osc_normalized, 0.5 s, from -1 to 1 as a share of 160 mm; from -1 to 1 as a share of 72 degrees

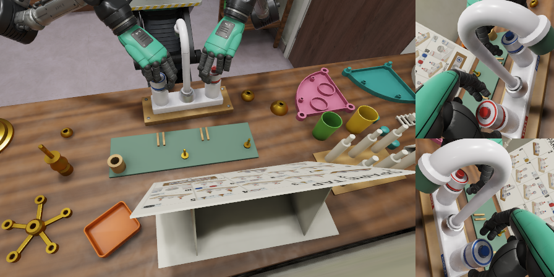R 411 -47 896, 1 -1 -100, 68 73 0, 55, tips 15 12 124, 24 82 125, 6 82 125, -10 40 66, -21 39 60. L 408 103 895, 1 0 -100, -70 71 -1, 55, tips 15 -12 124, 24 -82 125, 7 -82 125, -10 -40 66, -22 -39 60. Base. Camera 887 -40 1335, -52 15 -84, 22 98 5

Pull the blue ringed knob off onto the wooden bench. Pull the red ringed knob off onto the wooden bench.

[0.005, 0.000, -0.033, -0.001, 0.001, -0.009, 0.13, -0.002, 0.016, -0.002, 0.000, -0.043, 0.000, 0.000, -0.040, 0.000, 0.000, 0.000, -0.002, -0.002, 0.000, -0.005, -0.001, -0.002, -0.032, 0.000, 0.002, -0.010, 0.16, 0.001, -0.039, 0.000, 0.000, 0.039, 0.000, 0.000, 0.029, 0.000, 0.000, 0.000, -0.007, 0.000, 0.000, 0.000, 0.000, 0.000, 0.000]
